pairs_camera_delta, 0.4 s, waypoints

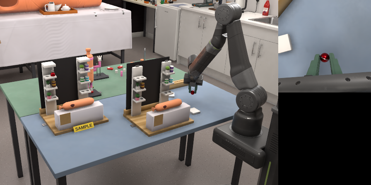R 330 -10 1973, 7 71 70, 97 12 -23, 23. Base. Camera 1607, 3 -92 -40

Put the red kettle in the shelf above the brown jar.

position x=-46 y=-41 z=-134 rotation rx=-1.3 ry=-17.3 rz=-9.0 grip=-4 | base forward=+0 left=+0 turn_left=+0.0
